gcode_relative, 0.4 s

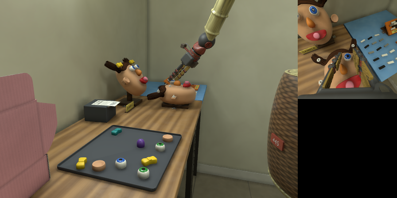R 436 -690 158, 53 -43 -73, -62 -78 1, 40. Camera 533 557 360, 3 -97 -26, -100 -4 0

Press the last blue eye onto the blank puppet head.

G91 G1 X23.1 Y78.0 Z18.2 A0.5 B0.5 C9.8 S47.7
